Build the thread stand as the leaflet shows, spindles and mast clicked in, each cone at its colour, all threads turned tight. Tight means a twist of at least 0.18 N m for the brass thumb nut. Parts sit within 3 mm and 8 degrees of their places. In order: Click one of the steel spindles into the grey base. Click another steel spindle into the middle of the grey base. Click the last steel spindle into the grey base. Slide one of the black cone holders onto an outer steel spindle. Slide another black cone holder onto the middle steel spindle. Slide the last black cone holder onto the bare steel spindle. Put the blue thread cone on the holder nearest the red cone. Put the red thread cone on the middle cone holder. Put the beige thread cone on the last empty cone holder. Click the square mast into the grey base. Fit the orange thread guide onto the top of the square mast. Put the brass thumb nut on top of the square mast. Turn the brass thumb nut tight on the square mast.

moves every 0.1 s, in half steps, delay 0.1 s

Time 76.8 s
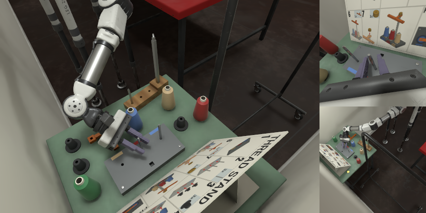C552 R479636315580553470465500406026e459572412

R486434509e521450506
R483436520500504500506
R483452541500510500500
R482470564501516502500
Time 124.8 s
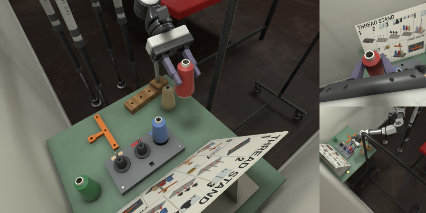C552 R505588332550550429418500443045e503533459

R410498438499466498500
R410508440500466500500
R413516443500468500500e416524386
R421530447500470500500
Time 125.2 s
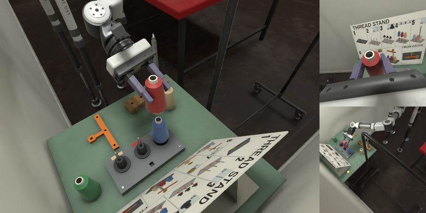C552 R489589321563550441432500427045e488537435

R432544456499474498500
R456564472500484500500
R479574486500492500500
R496566495
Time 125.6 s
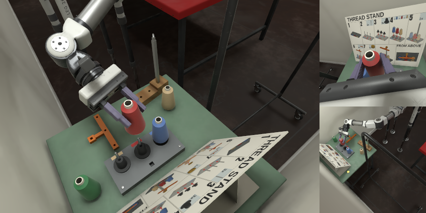C552 R479603314571550450442501418045e476547422

R497548499
R498524501
hold
hold
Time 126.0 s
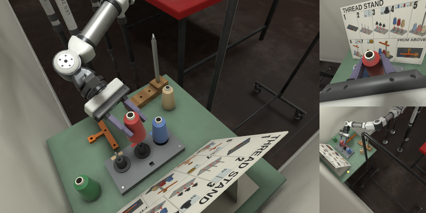C552 R479608314571550450442500418045e475551421

R500520500e497504499
R499544498e494518495
R499566498e491536490
R500576500e491544492
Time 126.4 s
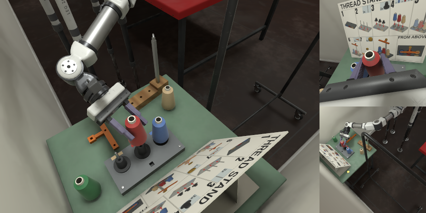C552 R479615314571550450442500418045e474555420

R501574502e491542492
R500562500e489536493
R500546500
R500532500
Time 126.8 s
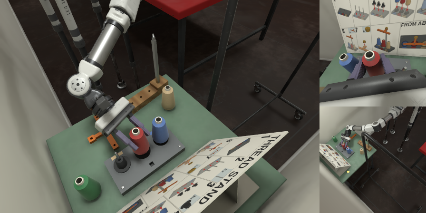C552 R479629314571549450442500418045e472563418

hold
R498504501
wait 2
R500502500500500500512
hold
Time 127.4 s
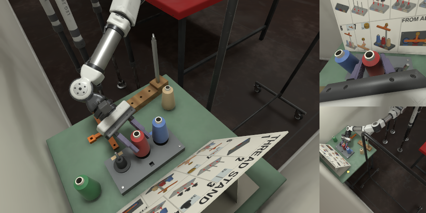C552 R479630314571549450442500418045e472564418

hold
hold
hold
hold
R492492507
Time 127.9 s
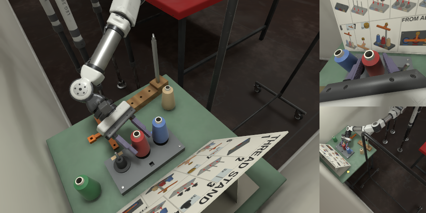C552 R479631314571549450442500418057e472564418

R476478518
R468466531500500500515
R469460543500496500500
R487462559500490500500e525460520
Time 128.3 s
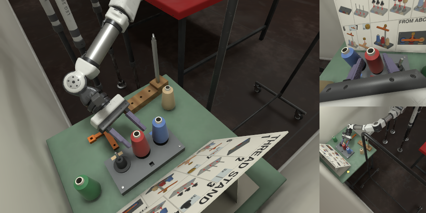C552 R473624321572549451443500418069e474560420

R515468577500484500500e536460529
R542476594500478500500
R553486605500474500500
R556496608500474500500
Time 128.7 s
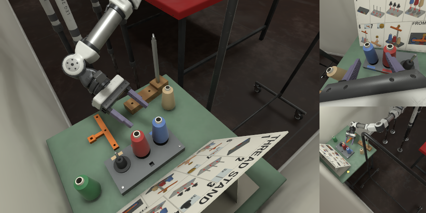C552 R479619338577549460454500411072e483553427

R556508608502474499500e548490548
R553516605502474499500e540496542
R550522600499474498500e538502543
R542522583499478498500e529510533
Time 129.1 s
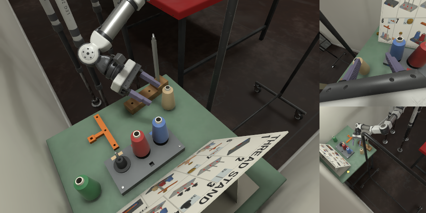C552 R490622359583549474470500405072e493552436

R531518560500484500500e520508523
R519510534
R507506515502496499500
R503502503
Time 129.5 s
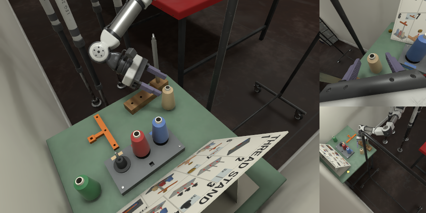C552 R495624368585548480477500403072e496553440

hold
R500500500
R506510498
R518530497
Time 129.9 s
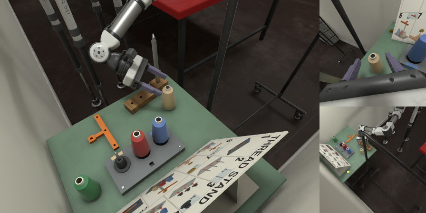C552 R495625368585548480477501403072e496553440

R527546494
R531550492
R527546494
R522536495
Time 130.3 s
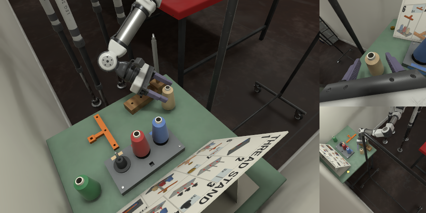C552 R501634366585548481478501403072e496559440

R512522498
R506510498
hold
hold
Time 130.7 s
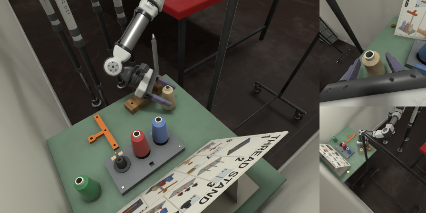C552 R503637366585548481477501403072e496561440

R498498501500500500467
hold
hold
hold
hold
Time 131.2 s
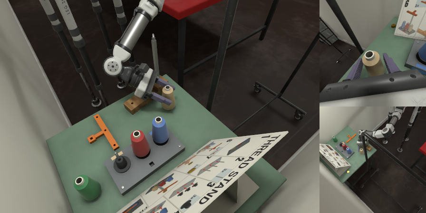C552 R502637366585548481477501403045e496561440

hold
R499488498
R499466498
R495436489500504500500e505454509
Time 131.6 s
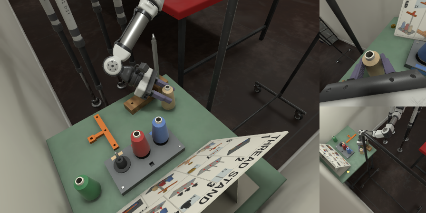C552 R502634366585548481477501403044e496559440

R487412477500508500500e499440504
R481396466500512500500e495432504
R478392463500512500500e493434504
R474396458500514500500e490440503
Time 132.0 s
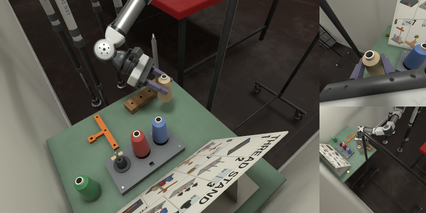C552 R498612359583549474469501405044e496546441

R470402449500518500500e485444498
R461420435500524500500
R451440417500530500500
R443464403500534500500
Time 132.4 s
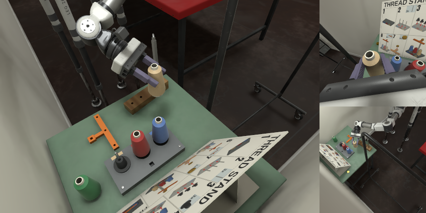C552 R491598347578549461455501411044e492538439

R439484397499536498500e470504463
R435496397497536499500e467510460
R435502397498538501500e467514460
R435508397500538500500e467522462
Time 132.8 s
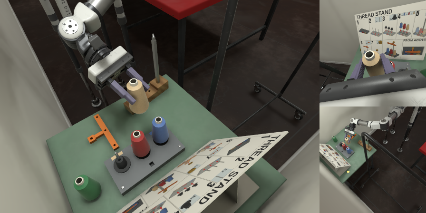C552 R478596326566549443434501425044e485539431

R435516399500538500500e465526461
R439528406500534500500
R448542420500530500500
R461550443500522500500
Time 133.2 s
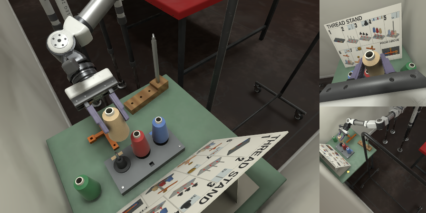C552 R465600306551549429418501442044e478546423

R480548469498512501500
R492534488498506501500
R499518498
hold
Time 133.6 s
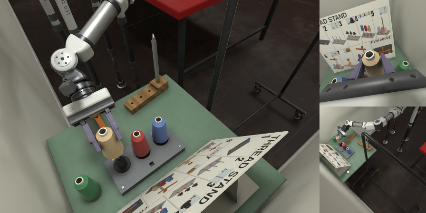C552 R462607302546548426415500447044e476552421

hold
hold
R501520502
R499544503
R498568501e491534490
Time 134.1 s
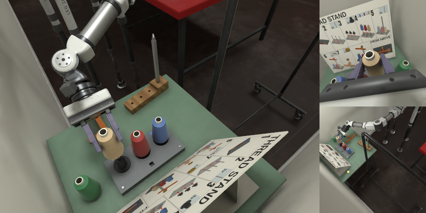C552 R462610302546549426415500447044e476554421

R500576500
R500572500
R501564502
R500546500
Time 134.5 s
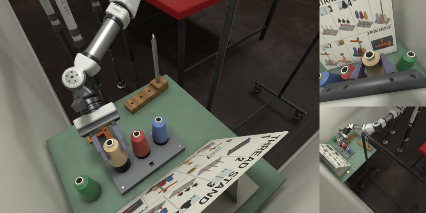C552 R462625302546548426415500447044e474562419

R498530501
R500514500
hold
hold
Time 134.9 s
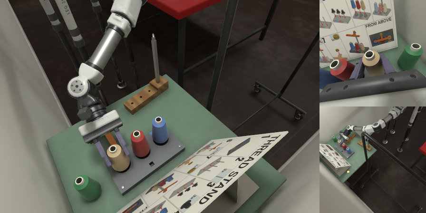C552 R462630302546548426415500447044e473565419

R501504502503500501513
hold
R501504502500500500500
R500502500
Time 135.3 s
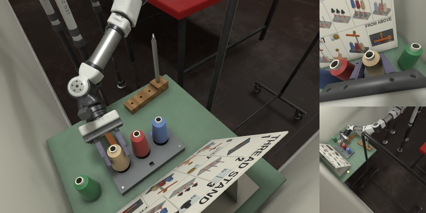C552 R462631302546549426415500447057e473565419

hold
hold
R494490508
R485476526
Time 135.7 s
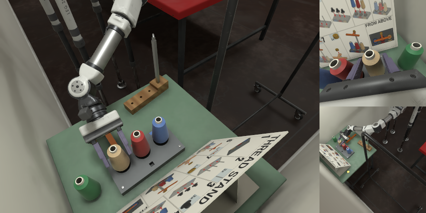C552 R462630302546549426415500447057e473565419

R477464547500500500483e526462515
R475458568501498502500
R480458586503498501500
R491462601503496501500
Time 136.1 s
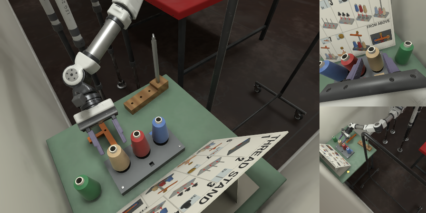C552 R458623313546549426415500447057e481557424

R503468610505494503500e551452551
R508472615505494503500e548452554
R513476617505494503500
R518484618506494505500
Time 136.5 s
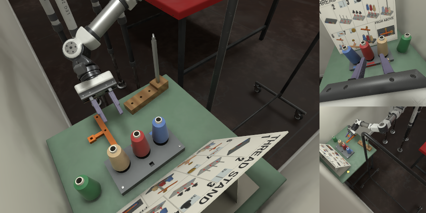C552 R458616336548551429417500445040e491547435

R524490618506492505500
R530496616506492505500
R534500615508492506500e539472574
R537502614508492506500e537470579
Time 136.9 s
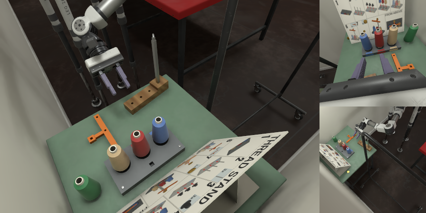C552 R464614363549556434420500440040e501542450

R540502615508490506500e534472584
R542504615508490504500
R548502607508490506500
R557502591508490506500
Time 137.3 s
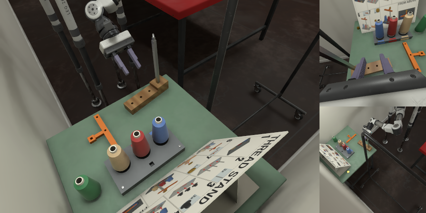C552 R473615386551561440424500435040e508537468

R561502567508490506500
R550504541508492504500e519508576
R534502521e513524550
R517502507501498502500
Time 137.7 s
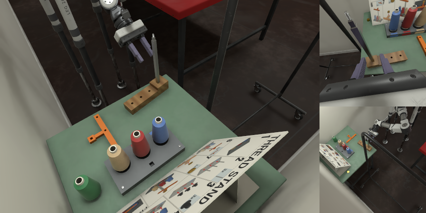C552 R482615396552565445427501432040e511537484

R504500501
hold
hold
hold
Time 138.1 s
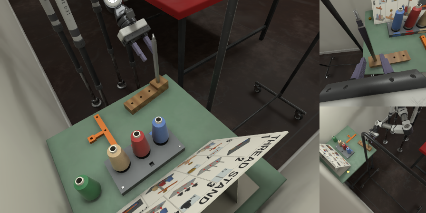C552 R484615396552566445427500431040e511538485

R511504488
R522508476
R530510470
R528510470
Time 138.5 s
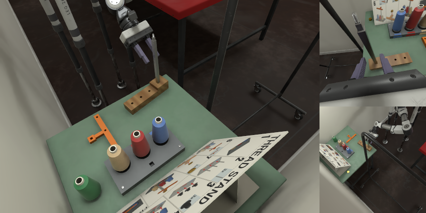C552 R487616392552566445427500431040e512539484

R523508474
R517506480
hold
R503502497
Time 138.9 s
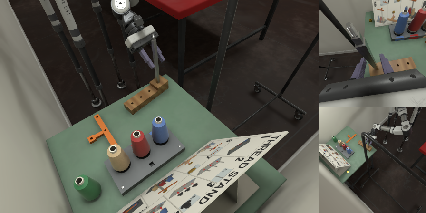C552 R491618388552566445427500431040e512540483

hold
R500500500500500500460
hold
hold
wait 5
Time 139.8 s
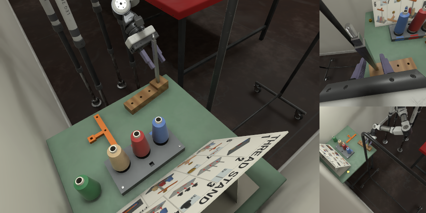C552 R491618388552566445427500431029e512540483

hold
hold
hold
hold
R500488500
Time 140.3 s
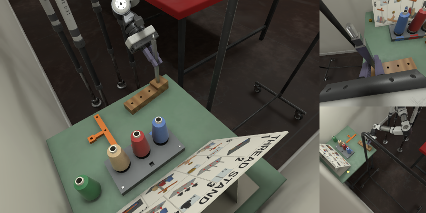C552 R491618388552566445427500431011e512540483

R500464500
R500446500
R499438498e496480520
R505448482e504506513
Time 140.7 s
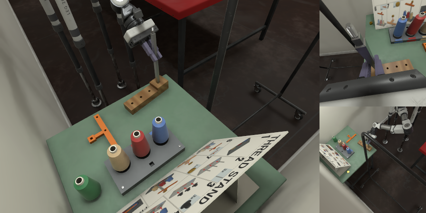C552 R491609388552566445427500431011e511535486

R514468456499502498500
R519486427499504498500
R524498402499504498500
R528502389497506499500
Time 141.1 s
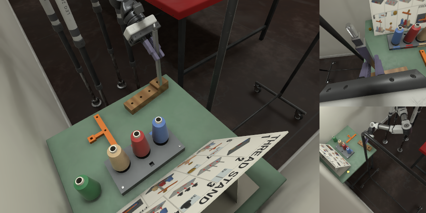C552 R495605372551566444426501433011e511537479

R529506384497506499500
R530504386497506499500
R530504386497506499500
R532504386497506497500e477524425
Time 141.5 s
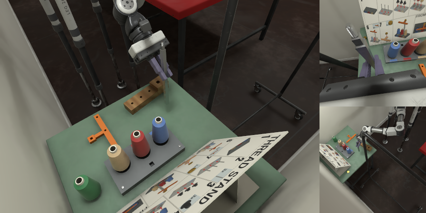C552 R500605351549565442423500436011e508543464

R531506384497506497500e473526425
R526504387497506497500e469528426
R522504395497506499500e466528429
R505502406e460520431
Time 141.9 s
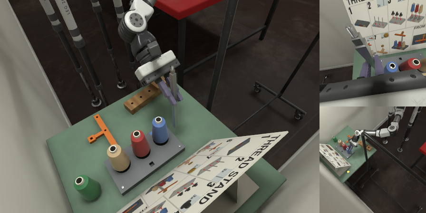C552 R506606327548563439421500439011e501548448

R475500420500504500500e456516432
R443496425503502501500e447510431
R423494427503502503500e440510427
R421498432e436508430
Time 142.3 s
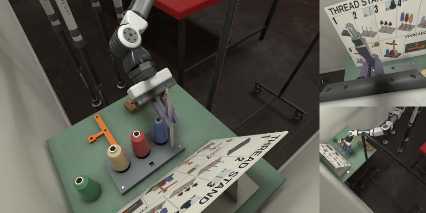C552 R496606311545565439420500440011e490551433

R432504443503502501500e442512441
R453516462
R475528480
R491526492500500500500
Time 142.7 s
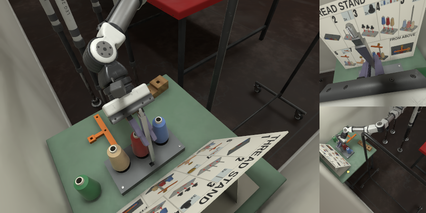C552 R486609303545566439419500441011e481554425

R497514499
hold
hold
hold
R499508498
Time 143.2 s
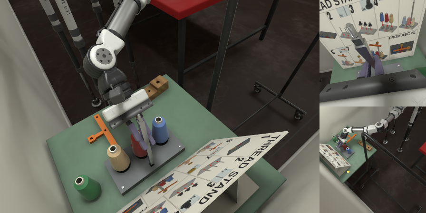C552 R485611303544566440419500441011e480556424

R497516499
R497520499
R500518500
R500524500
